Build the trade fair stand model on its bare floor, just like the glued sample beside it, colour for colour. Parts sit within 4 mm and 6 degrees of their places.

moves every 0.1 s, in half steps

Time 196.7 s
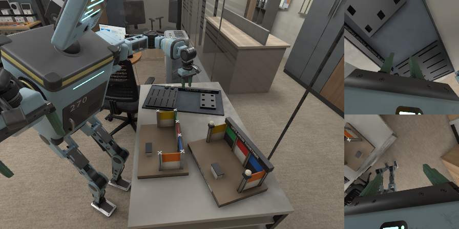C539 R428580309501600500458500409110e364561285 L526650498500600500414500448040e466589549

L508514540499462502500
L507514542499462502500
L507514542500462500500
L507516539502462501500
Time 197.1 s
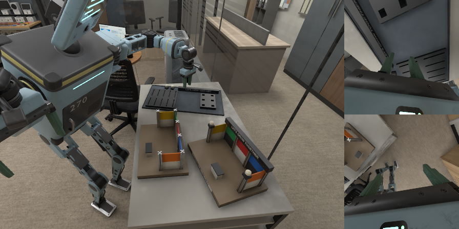C539 R428580309501600500458500409110e364561285 L528654508499600500435500424040e464589550

L507518539502464501500
L508518540500464500500
L507518542500462500500
L507520539500462500500
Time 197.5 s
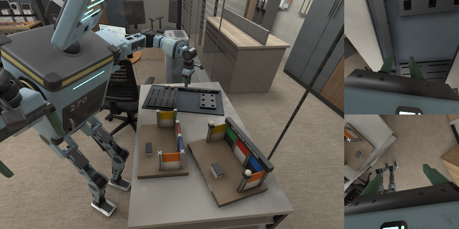C539 R428580309501600500458500409110e364561285 L529657516499600500455500411040e462588551

L507522539500464500500
L507524539500466500500
L506524529500472500500
L503522518500482500500
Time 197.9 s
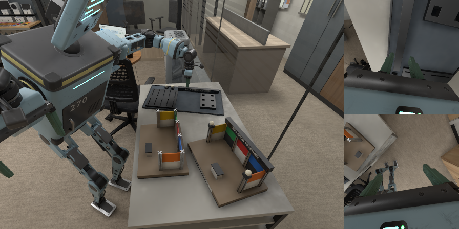C539 R428580309501600500458500409110e364561285 L531662524498600500480500402040e461588552

L502512508
hold
hold
L500500500
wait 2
L498500499
